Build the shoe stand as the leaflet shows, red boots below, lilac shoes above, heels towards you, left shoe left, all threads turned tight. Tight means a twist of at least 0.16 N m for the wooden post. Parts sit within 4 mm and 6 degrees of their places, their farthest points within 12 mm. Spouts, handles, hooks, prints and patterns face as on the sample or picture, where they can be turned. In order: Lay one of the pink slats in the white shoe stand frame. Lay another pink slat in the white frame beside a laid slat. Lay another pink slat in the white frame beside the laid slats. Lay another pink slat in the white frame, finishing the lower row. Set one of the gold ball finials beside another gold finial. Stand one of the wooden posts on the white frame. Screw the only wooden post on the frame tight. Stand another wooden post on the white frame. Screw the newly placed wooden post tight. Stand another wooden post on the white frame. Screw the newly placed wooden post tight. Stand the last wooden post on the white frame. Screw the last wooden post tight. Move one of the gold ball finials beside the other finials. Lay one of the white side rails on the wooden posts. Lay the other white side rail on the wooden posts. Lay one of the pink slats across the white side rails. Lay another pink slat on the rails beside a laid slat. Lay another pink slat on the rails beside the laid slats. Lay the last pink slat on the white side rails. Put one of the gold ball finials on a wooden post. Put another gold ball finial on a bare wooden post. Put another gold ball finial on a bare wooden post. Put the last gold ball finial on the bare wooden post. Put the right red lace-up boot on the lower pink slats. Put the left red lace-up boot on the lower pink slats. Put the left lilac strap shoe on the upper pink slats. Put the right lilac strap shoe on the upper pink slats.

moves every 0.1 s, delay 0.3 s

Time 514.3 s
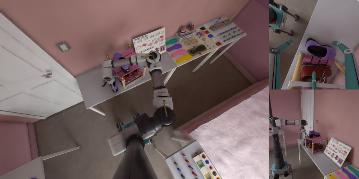C570 R445750359494599516462483591164t500406698i570541703m422545700e535656360

Rt500507501i495497500m499500499
Rt500508501i495497500m499500499
Rt500507501i495497500m499500499
Rt500506500i495497499m499500499
Rt500506500i496498499m499500499
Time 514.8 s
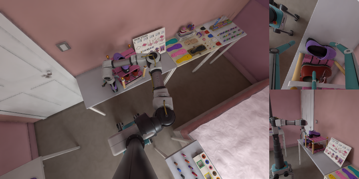C570 R445750359494599516462483591149t500417700i562536703m423544700e535656360

Ri496498499m499500499
R499500499i495497499m500500499
R499508500500501500500t500501500i495497499
R498518501i495497499e498506500
R498527502i495497499e494513499
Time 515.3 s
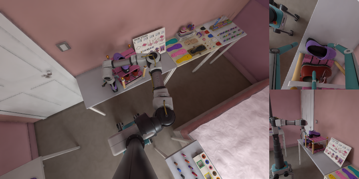C570 R445751359494599516462483591136t500425700i554531701m425543699e535656360

R497532503500501500500i496497499m500500499
R497534503
R497535504
R497534504i499500500
R498533505
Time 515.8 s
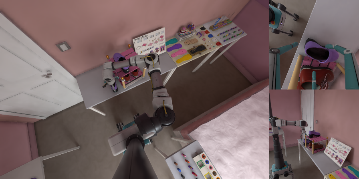C570 R445761360494599516463483592130t500426700i547527700m425543698e532661360

R498533504
R498532504
R497529503
R498524503
R498518502
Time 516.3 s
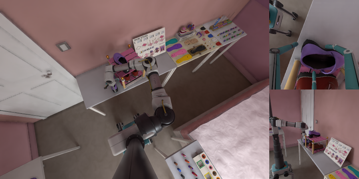C570 R444774362494599515464483592130t500426700i546527700m425543698e530667359

R499514501
hold
hold
R499500499
hold
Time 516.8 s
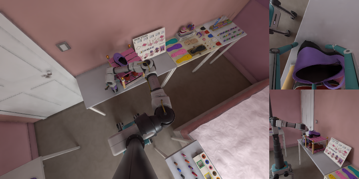C570 R443783364494599516464483592130t500426700i546527700m425543698e528674358

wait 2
Rt500502500i498499500m507496502
Rt500508500i493496500m511493502
Rt500512500i490494500m514492502
Rt500512500i490494500m511493500
Rt500512500i489494500m510494500
Rt500499500i489494500m510494500
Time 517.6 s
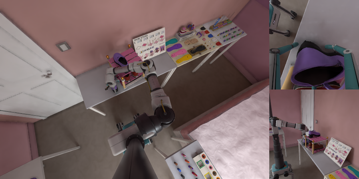C570 R443784364494599516464483592116t500431700i542524700m434538699e528674358

Ri489494500m511494500
Ri500500499m510494500
Ri502501499m510494500
Rm510494500
Rm510494500
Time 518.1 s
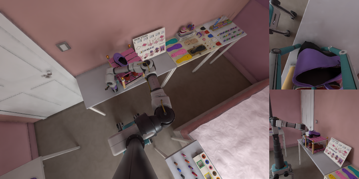C570 R443784364494599516463483592090t500436700i529517700m451528700e528674358

Rm511494500
Rt500505500i494496499m506497499
Rt500514500i483490496m514492497
Rt500522499i474485493m523487494
Rt500522499i473485492m526487494
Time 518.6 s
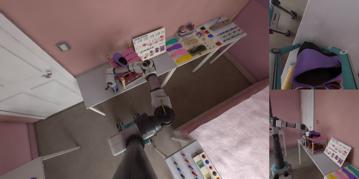C570 R443784364494599516464483592082t500436700i532518699m463521700e528674358

Ri475485492
Rt500519499i475484492
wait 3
R499491499
R499483499
R499474499i475486492m526489494
R498466499
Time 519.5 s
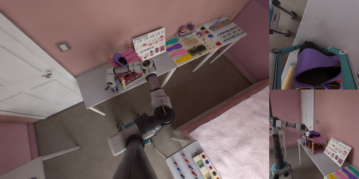C570 R443784364494599516464483592075t500442699i529517699m464519699e528674357

R496453499
R494441500i473487492m525489494
R492432500
R492427499
R491426499
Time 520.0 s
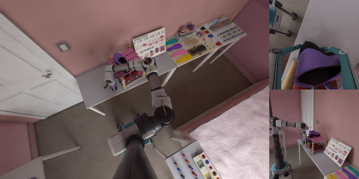C570 R442769364494599515464484592074t500442699i529516699m465519699e529666359

R491425499e502462501
R492425499e500461500
R492425499i472488492m526490494e500463498
R491424500e500464497
R492426500e499466496
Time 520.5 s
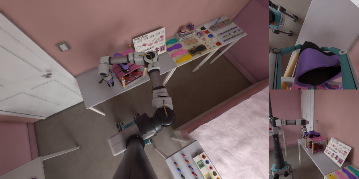C570 R439739364494599515463484592074t500443699i529516699m465519699e530650359

R497427504e502465495
R505429508
R521437516501498501500i471489492
R535446524501496501500
R548458530501495500500
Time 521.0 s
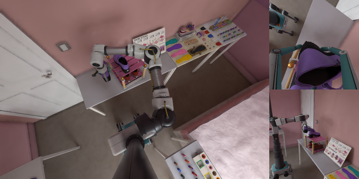C570 R437711366494599515463484592074t500443699i529517699m465520699e530637358

R553465533501495500500
R555468535501495500500
R556469535501495500500m527490494
R556469535501496500500
R556469534502496500500i471490492e546495491
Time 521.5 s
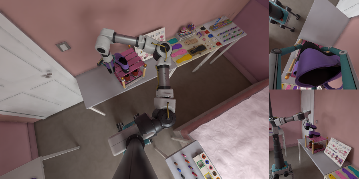C570 R455694378493599515458484589074t500444699i529517699m465520699e548631357

R555469534502495500500e542495490
R556470534501495500500e538496490
R555469535501495500500t500515500i470489491m526491494e535499490
R555471534501495500500e531498490
R551477532501495500500
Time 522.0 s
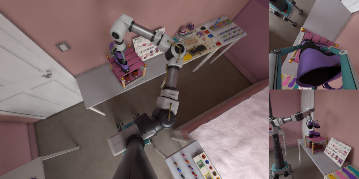C570 R477682393491599514452483586074t500444699i529518699m465521699e565629354

R546489528501496500500i471490492
R535509521501497500500
R524529514t500514499i470489491
R512549507
R505561502502500500500
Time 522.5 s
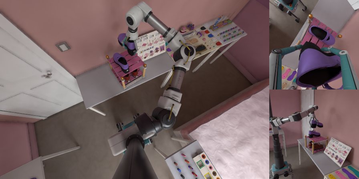C570 R497676407490599513446484583074t500445699i528519699m465521699e575630351

R500567499m526492494
R499568498e512526499
R499563498
R500555498t499513500m528490494
R500542498
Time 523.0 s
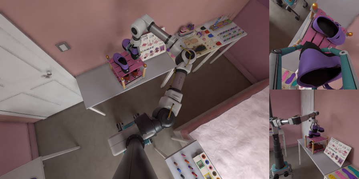C570 R500701409491599514446483582074t500445699i528520699m465522699e581641350

R500530497
R499518497
R499509498
R499504498
hold
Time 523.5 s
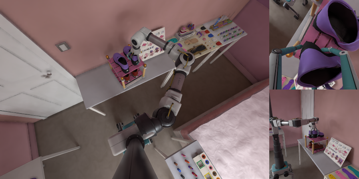C570 R500719409491599514446483582074t500445699i528520699m465522699e582647350

R499499498
hold
hold
hold
R500501497502499502500
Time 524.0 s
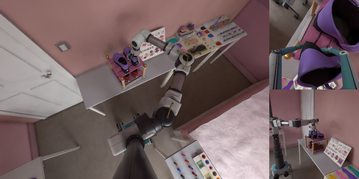C570 R500721409491599514446483582074t500445699i528520699m465522699e582648351

R501506495502497502500
R502510494502497502500t499512500i471487491m528491494
R502510495502497502500
R501509496501498502500
R500507497
hold
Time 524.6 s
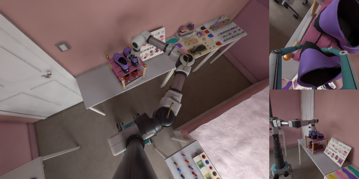C570 R500723408489598515444482581074t500445699i528519699m465522699e584649350

hold
Rt499512500m529490493
hold
hold
Rt500486499i512507501m488507500
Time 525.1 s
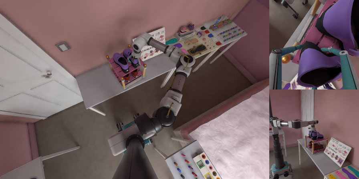C570 R501726408488598515443481580074t500445699i528519699m466522699e585650350

hold
Rt500486499i512507501m488507500
R500500498500500500500t500491500i512506500m491505500
Ri509503499m498500500
Rt500497501i505501499m500498500
Ri501499500m502497500
hold
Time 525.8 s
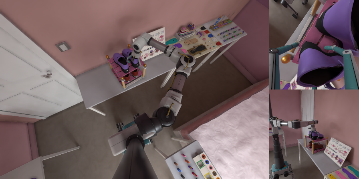C570 R501726408488598515443481580109t500426699i545528700m452530699e585650350

hold
R500490497i500499500
R501481496
R501472495
R502469494
R502467494
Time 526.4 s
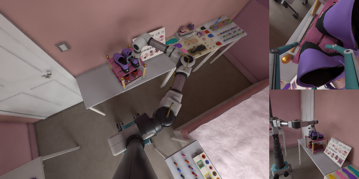C570 R501725407488598515443481580108t500426699i546527700m453527699e585650349

R503468494e504489497
R503467494e503486497
R502467493e503487497
R503467492
R504468491
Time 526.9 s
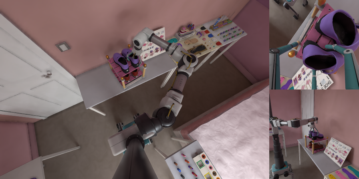C570 R502712406487598515443480580108t500426699i546527700m453527699e587646348

R507469488
R510469482
R517469471
R525470460
R530470453
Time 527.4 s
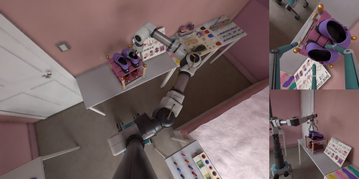C570 R504700402487598515443480580108t500426699i546527700m453527699e589641347

R531472451
R526477458
R519482468
R510489481
R504494490
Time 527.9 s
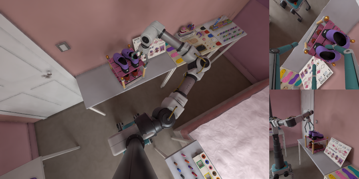C570 R515689386487598516443480580108t500426699i546527700m453527699e602641338

hold
hold
hold
hold
hold
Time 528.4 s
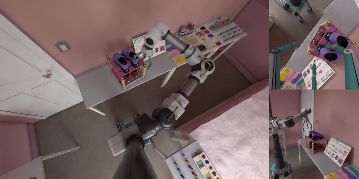C570 R518686381487598515443480580108t500426699i546527700m453527699e604641336

hold
hold
hold
hold
hold
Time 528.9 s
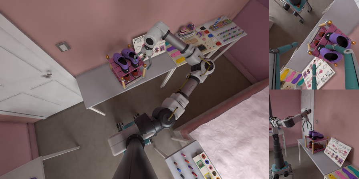C570 R518686381488598515443481580108t500426699i546527700m453527699e604641336

hold
hold
hold
hold
hold
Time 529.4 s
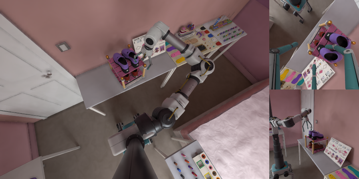C570 R518686381488598515443481580108t500426699i546527700m453527699e604641336

done
